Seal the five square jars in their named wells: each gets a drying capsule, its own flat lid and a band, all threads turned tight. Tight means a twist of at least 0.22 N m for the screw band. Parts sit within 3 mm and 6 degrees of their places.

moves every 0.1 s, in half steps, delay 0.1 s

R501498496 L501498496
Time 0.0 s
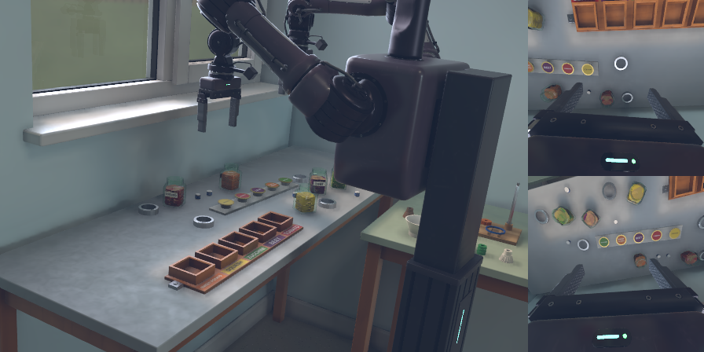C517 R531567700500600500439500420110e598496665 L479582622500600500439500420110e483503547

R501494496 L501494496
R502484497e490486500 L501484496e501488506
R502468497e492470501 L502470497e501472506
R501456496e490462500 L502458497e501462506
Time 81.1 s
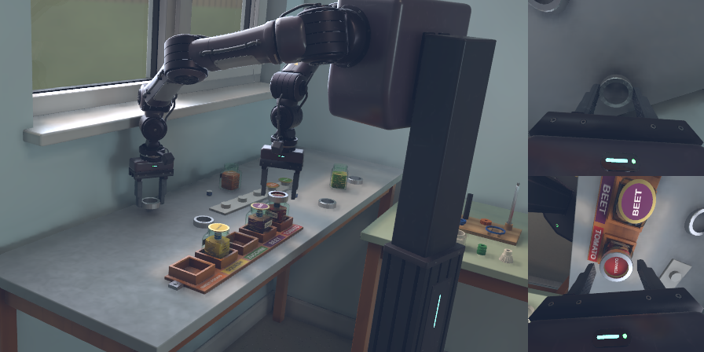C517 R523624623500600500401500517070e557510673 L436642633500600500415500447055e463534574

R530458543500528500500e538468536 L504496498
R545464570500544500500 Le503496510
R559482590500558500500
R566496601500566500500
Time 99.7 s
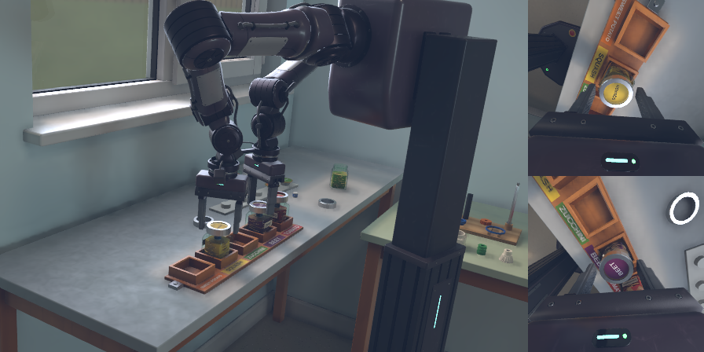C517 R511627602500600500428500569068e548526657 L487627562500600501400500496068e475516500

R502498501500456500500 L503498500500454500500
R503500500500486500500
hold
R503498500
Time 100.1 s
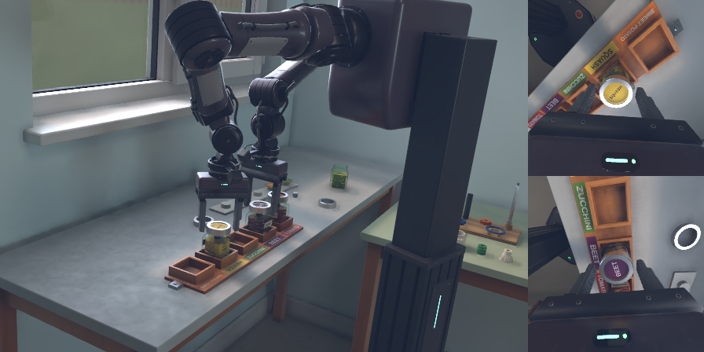C517 R511627602500600500415500553068e548526657 L487627562500600501403500476068e475516500

R503498500500500500473
hold
hold
hold
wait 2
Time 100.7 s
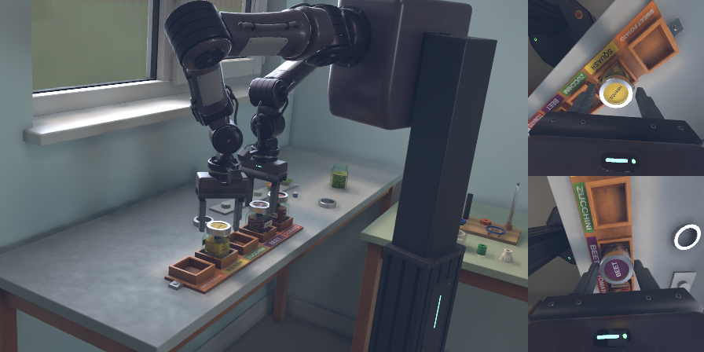C517 R510627602500600500415500553055e548526657 L487627562500600501403500476068e475516500

hold
hold
R504498501499508502500
R504498501499548502500
R503500500500592500500
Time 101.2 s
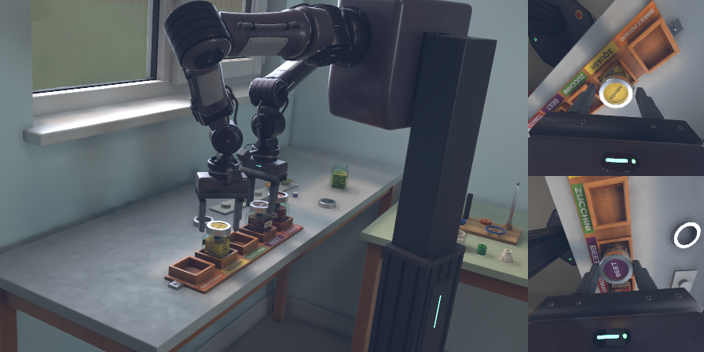C517 R511627602500600500425500566055e548528658 L487627562500600501403500476068e475516500

R503500500500610500500
R503500500500612500500
R504500501500614500500e506522499
R504500501500614500500e504512501
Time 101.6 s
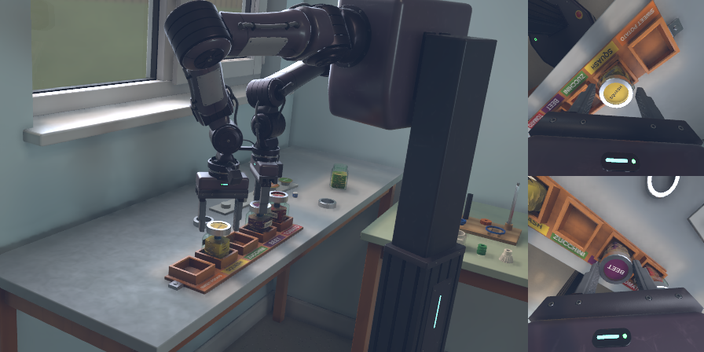C517 R510627603500600500502500600055e551535659 L487627562500600501403500476068e475516500

R506500499500612500500e500502497
R504500498500614500500e495494494
R504500498501612498500e498504493
R504500498498612499500e498502496
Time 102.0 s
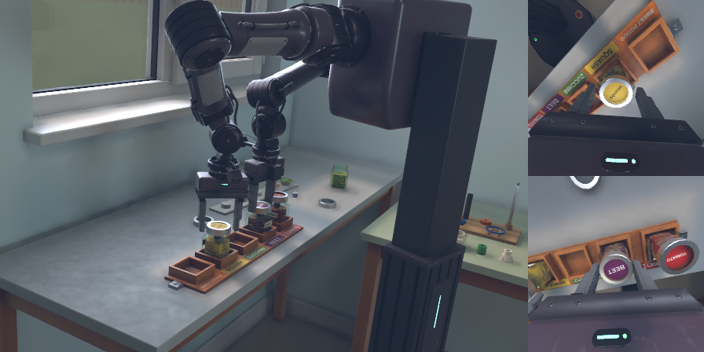C517 R510628603500600501578500562055e551535659 L487627562500600501403500476068e475516500

R504500498498614499500e500502497
R504500498498614499500e498502496
R504500498500612500500e500502497
R504500498500614500500e500504497
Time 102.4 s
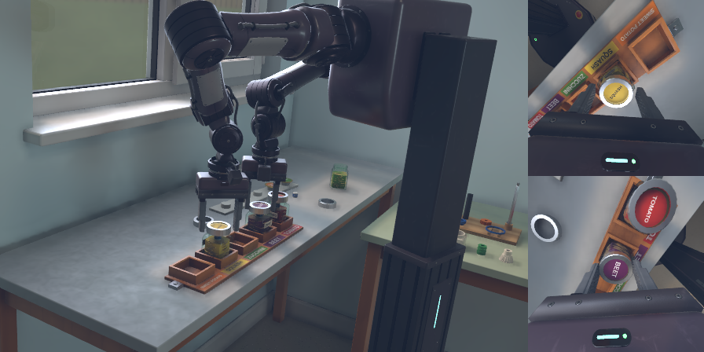C517 R511628603500600500598500480055e551535659 L487627562500600501403500476068e475516500

R504500498498614499500e498498499
R504500498498614499500e500500500
R504500498500614500500e500502497
R504500498500612500500e500500497
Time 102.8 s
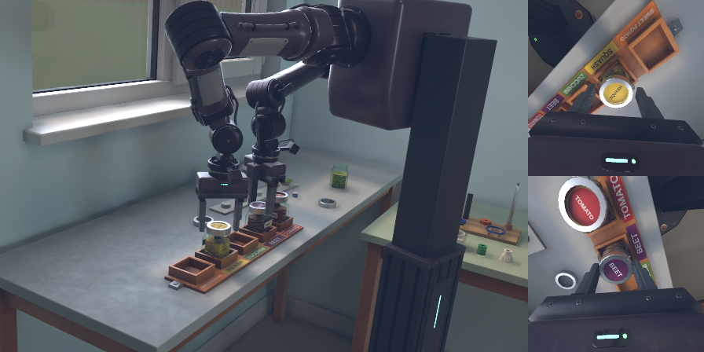C517 R511628603500600501546501411055e551535659 L487627562500600501403500476068e475516500

R503500500497600500500e500502500
R503500500497584500500
R501500498498550499500
R501498498500520500500
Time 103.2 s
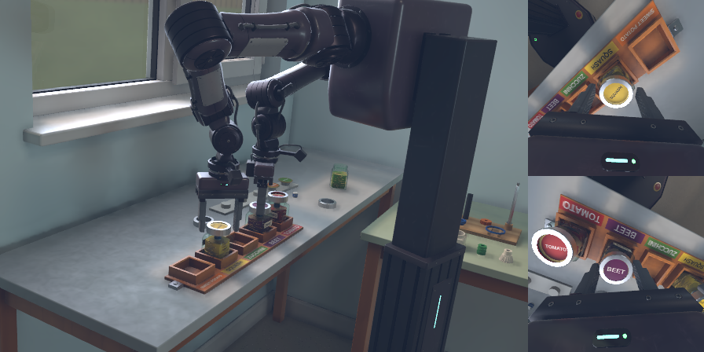C517 R511628603500600500492500400056e551536659 L487627562500600501403500476068e475516500

hold
hold
R503498500500504500519 L503498500499500502473
hold
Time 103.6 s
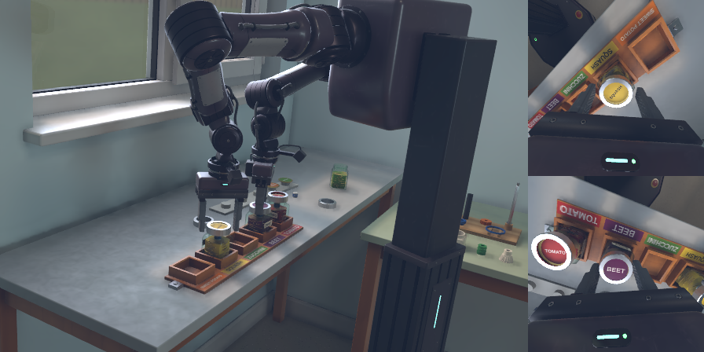C517 R511628603500600500488500401055e551537659 L486627562500600500403500476068e475516500

L503500500500500500500
L503500500
hold
hold
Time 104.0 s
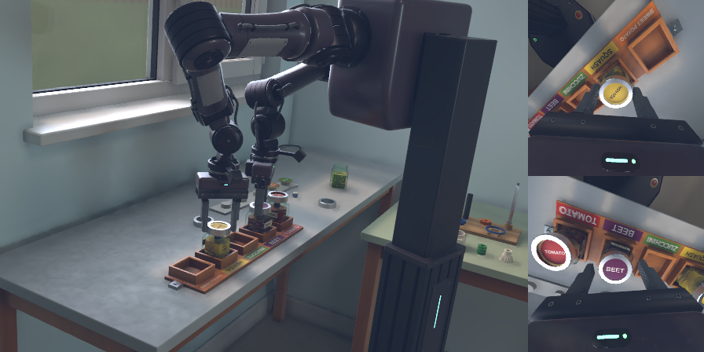C517 R511628602500600500487500401074e551537659 L486627562500600500403500476055e475516500

R504498501 L502498501500508500500
R504484501 L502498501500548500500
R505466506499498502500e494464511 L503498500500590500500
R515450527499490502500e500440530 L503498500500608500500
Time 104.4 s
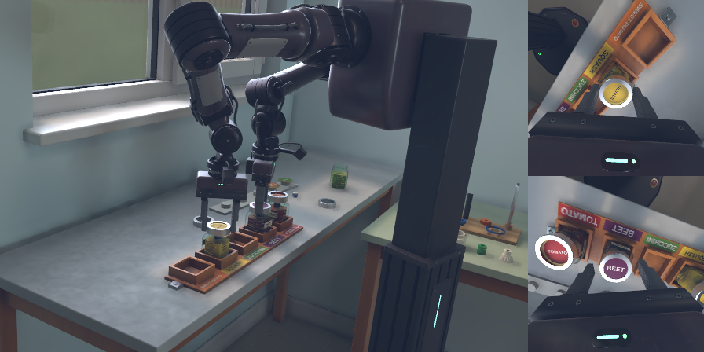C517 R511624603500600500487500401074e551534660 L486627562500600500401500512055e475516500

R531446549500480500500e510428546 L504498501500612500500
R547464576500472500500e533440565 L504500501500614500500
R559486600500464500500e558458582 L504498501500614500500
R565500610498460499500 L504498501500612500500
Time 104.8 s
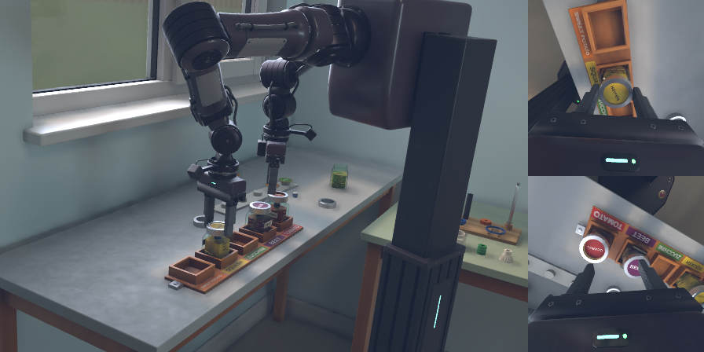C517 R520617619500600500508500400074e559521676 L486628562500600500445500584055e474516501

R566504611498458499500 L504498501500612500500
R566506611500458500500 L503500500500612500500
R565506610503458500500 L503500500501612498500
R566508611501456498500 L503500500501612498500
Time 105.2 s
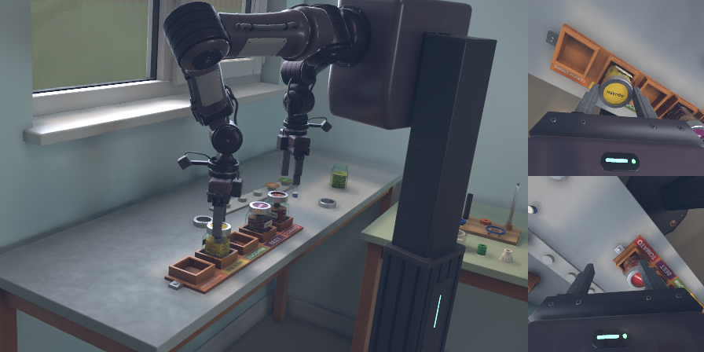C517 R534618645500600500540500408074e580516692 L486628562500600499529500596055e474516501

R565508610500458500500 L503500500503612500500
R566506611500458500500 L503500500500614500500
R566506611500458500500 L503500500500612500500
R563506611500458500500 L503500500500612500500
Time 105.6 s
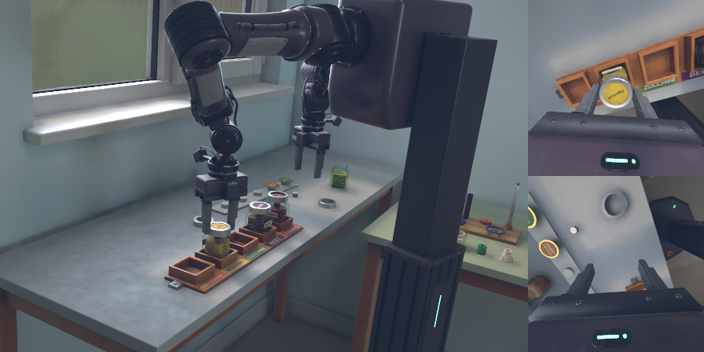C517 R549620669500600500567500426074e604511700 L486628562500600499592500540055e474516501

R563506611500456500500e598504507 L504500498500612500500
R566508611500456500500e596514500 L503500500500614500500
R568508612502458501500e585516494 L501500498500612500500
R565506613503458500500e569510492 L501498498501600498500
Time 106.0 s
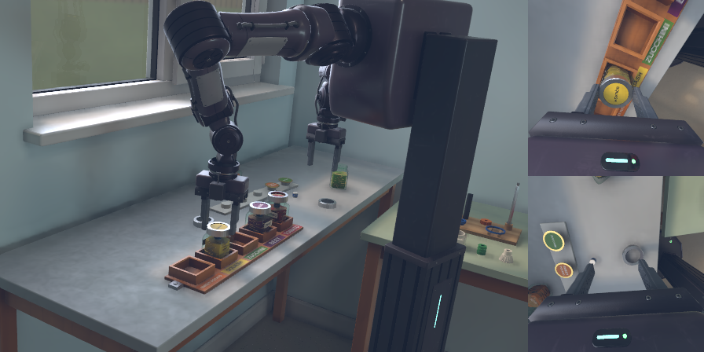C517 R563622695500600499588500452074e626513700 L487628562500600500590500455055e474516501

R565506610501456498500e552508492 L501498498500584500500
R562508607500458500500e540508493 L501498498500552500500
R558506599502462501500
R546502575502470501500
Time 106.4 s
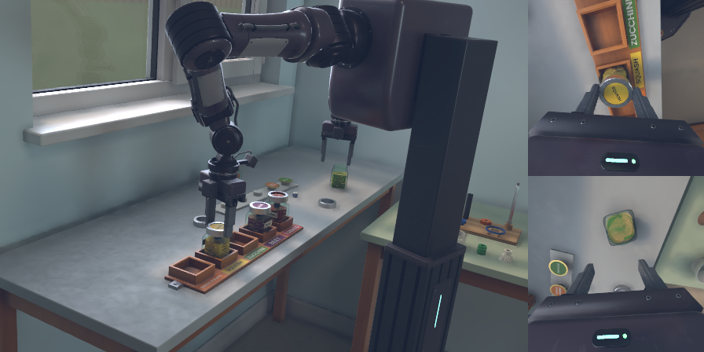C517 R576623719500600500598500481074e636514698 L487628562500600500566500425055e475516500

R529502547500480500500
R513500523
R504500505503498500500
R501498498
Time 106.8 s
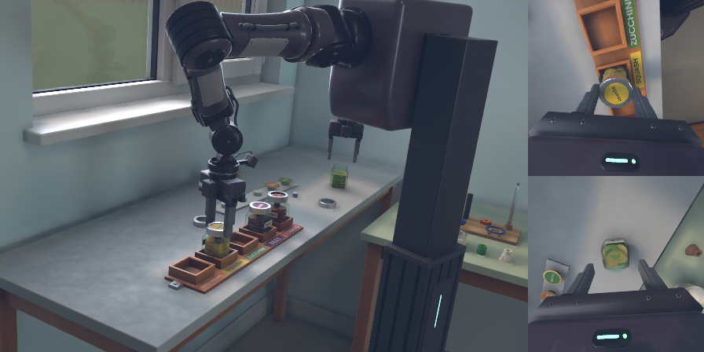C517 R580624726500600500600500490074e636514697 L487628562500600500566500425054e475516500

hold
R501498498500500500500
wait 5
R501504498 L501498498500504500500
R501524498500502500500 L501498498500516500500
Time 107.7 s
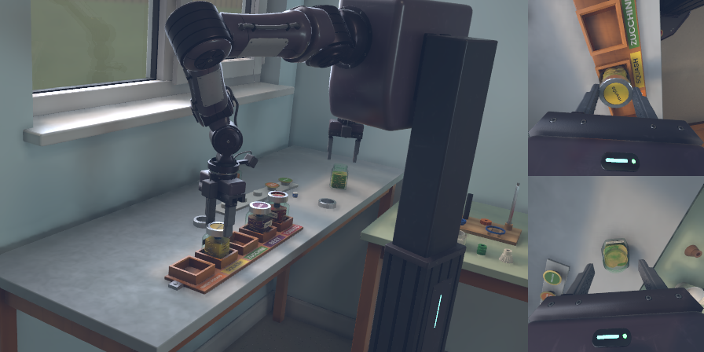C517 R580624726500600500600500490074e636514697 L487628562500600500566500425054e475517501

R503546500 L501498498500530500500
R503556500500502500500 L503500500500532500500
R501554498 L503500500500530500500
R501542498 L501500498500522500500
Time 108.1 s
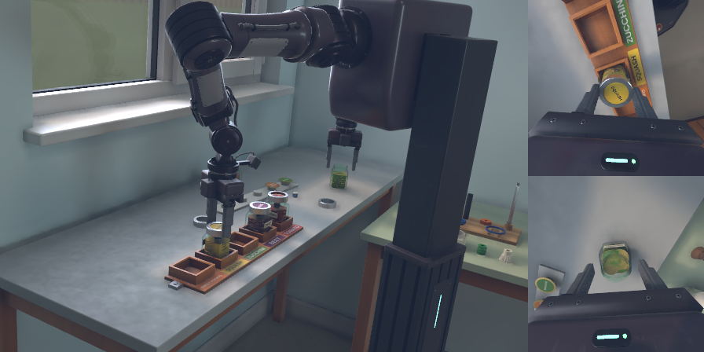C517 R580634726500600500599500489074e631519698 L487628562500600500553500415055e475516501

R501528498
R501514498
hold
hold
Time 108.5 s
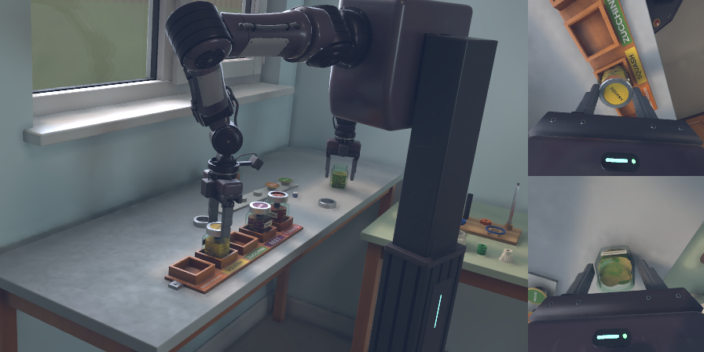C517 R580640726500600500599500489074e630521699 L487628562500600500548500412055e475516501

hold
hold
R500498497
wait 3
R502498497500500500471 L501498498500504500513
hold
R501498498
hold
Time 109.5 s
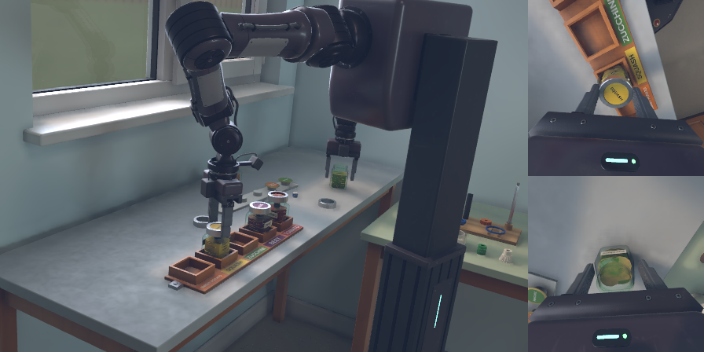C517 R580640725500600500599500489069e630521699 L487628562500600500548500412056e475516501

hold
L501500498
R500490497 L501492498
R500476497 L501476498
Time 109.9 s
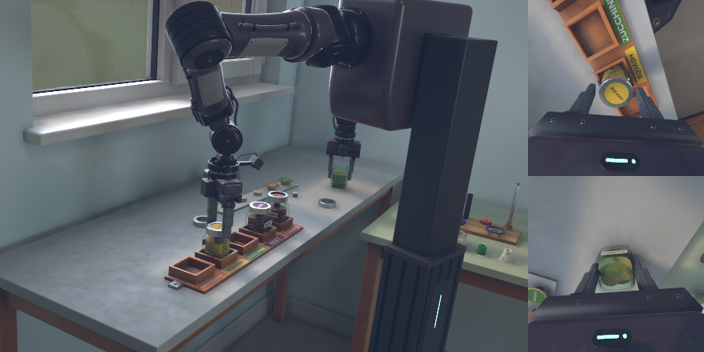C517 R580640725500600500599500489056e630521699 L486628562500600500547500412068e475516500

R492460484500502500500 L498458499500488500500
R479450461500508500500 L492446504500466500500
R464452435500514500500e502482501 L484452508500440500500
R450462411500516500500e484486505 L473472512500412500500
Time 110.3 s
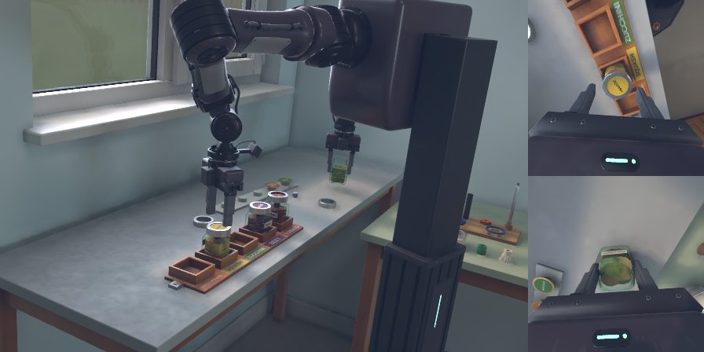C517 R577631720500600500599500484056e633517698 L485618563500600500562500422068e477513498

R442472398500518500500 L468488516500396500500
R437474394500520500500 L465496519500388500500
R438476393500522500500 L467498517500388500500
R440474391500522500500e436502509 L468496519500386500500
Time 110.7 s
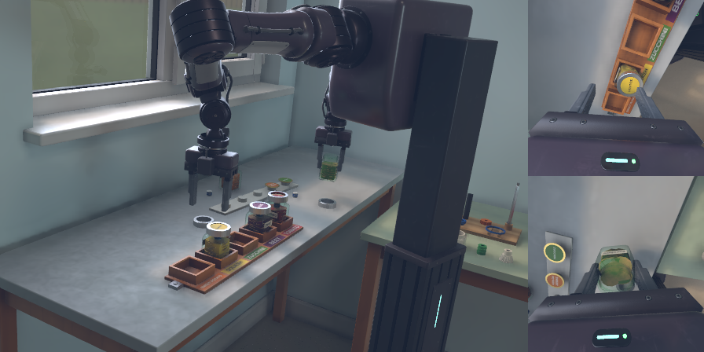C517 R563625697500600501595500470056e625517700 L478615567500600500600500491068e475515500

R441476392498520499500e424500507 L469496517499386502500
R440474394497522500500e414506500 L468496519499386502500
R440476394499522502500e411510495 L468498519500388500500
R440476394500520500500e404510490 L470498520502388501500
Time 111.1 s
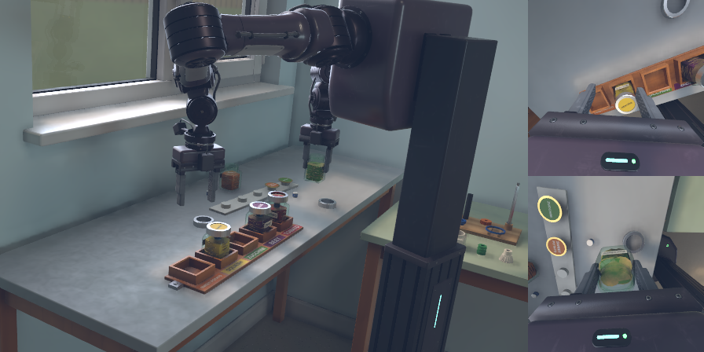C517 R549619673500600500589500455056e607518700 L470615571500600500570500571068e472517504

R441474392500520500500e395506480 L469496517500386500500
R441474392500522500500e387492469 L468494519500386500500
R442476395500522500500e388482459 L470496520499388502500
R440480394499522502500e387474447 L471496518499392502500
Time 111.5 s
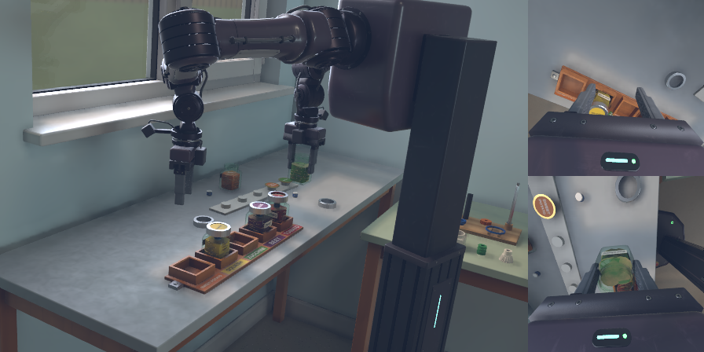C517 R536614649501600500581500441056e582517693 L462614575501600500491500600068e469519507

R442488395499522502500e395486437 L476496515500410500500
R444498399500520500500e403492429 L486496512500436500500
R453502414500516500500e420494434 L494496505499462502500
R469504441499512502500e450502454
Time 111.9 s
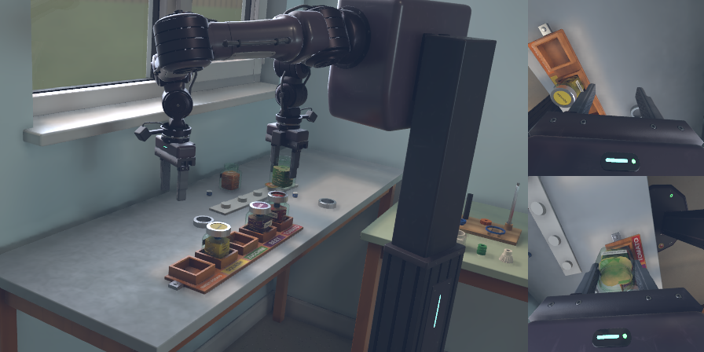C517 R522613626501600500571500429056e561514678 L457614578500600500435500576068e468521510

R485504466499508502500 L504498501500498500500
hold
R503498500
hold
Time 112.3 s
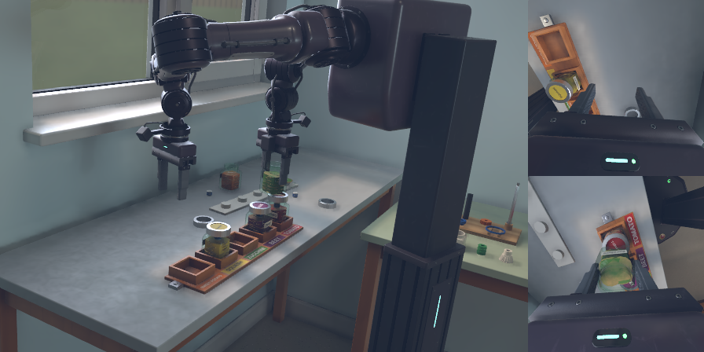C517 R519613620500600500567500426056e558515675 L457614579500600500433500574068e468521510

hold
B500502502
B501509508
B501520517
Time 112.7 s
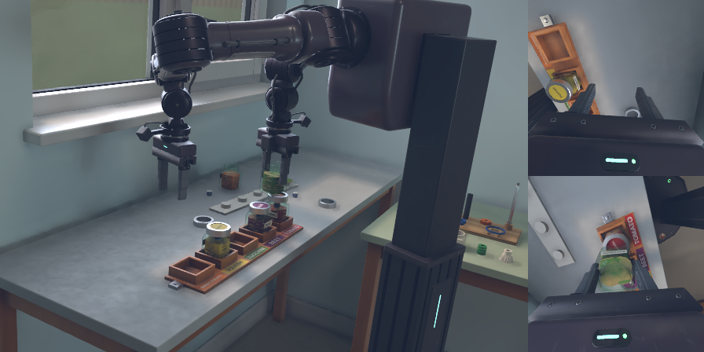C517 R518613619500600500567500426056e556515673 L457614578500600500433500574068e467521508

B501530525
B501538532
L496502492 B502545538
B502549541
